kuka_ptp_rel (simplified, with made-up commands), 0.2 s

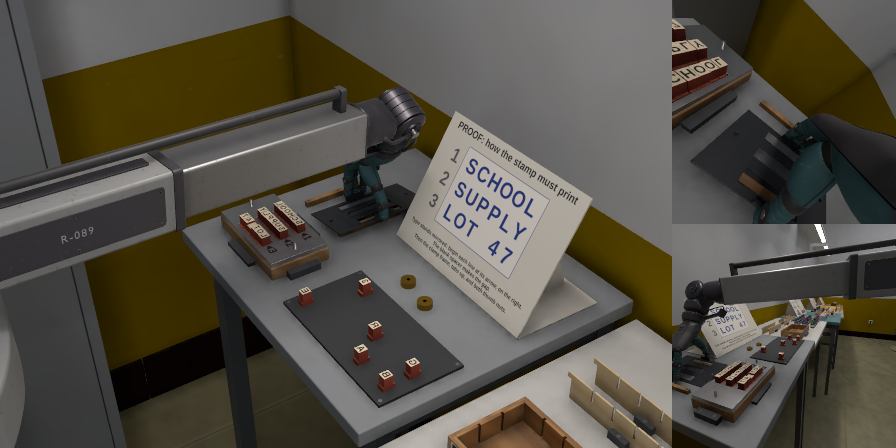R joints -15 84 317 29 -81 -86, 789 288 21, 2 -13 -99, -13 98 -13, 93, tips 15 -9 122, 21 105 118, 4 105 122, -13 104 119, -28 97 101. Torso joints 693. Base. Camera 175 -1033 963, 32 76 -56, 91 -41 -4

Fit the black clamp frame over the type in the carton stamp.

PTP_REL {A1 0.11, A2 0.25, A3 -0.8, A4 0.45, A5 -0.16, A6 -0.04}
GRIP(84.1)
SET_thumb({thumb_x -1.0, thumb_y 0.6, thumb_z 0.9})
SET_index({index_x -0.8, index_y -1.0, index_z 0.8})
